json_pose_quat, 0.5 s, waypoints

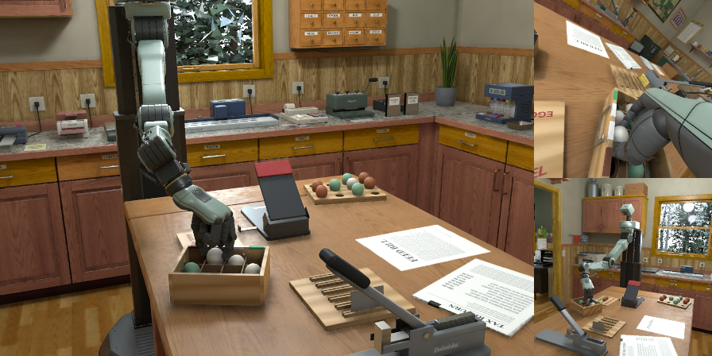R 813 11 72, 1 1 -100, 68 73 2, 19, tips 20 30 149, 20 82 150, 8 54 75, -14 52 67. Base. Camera 1932 -252 574, -91 32 -27, 34 94 -2
{"arm": {"position": [0.813, 0.011, 0.072], "rotation": [0.001, 0.365, 0.931, 0.008], "gripper": 0.019, "thumb": [0.020, 0.030, 0.149], "index": [0.020, 0.082, 0.150], "middle": [0.008, 0.054, 0.075], "ring": [-0.014, 0.052, 0.067]}, "base": [0.000, 0.000, 0.000]}

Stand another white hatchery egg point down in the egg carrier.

{"arm": {"position": [0.813, 0.011, 0.073], "rotation": [0.002, 0.365, 0.931, 0.008], "gripper": 0.023, "thumb": [0.020, 0.028, 0.149], "index": [0.020, 0.086, 0.150], "middle": [0.008, 0.054, 0.076]}}
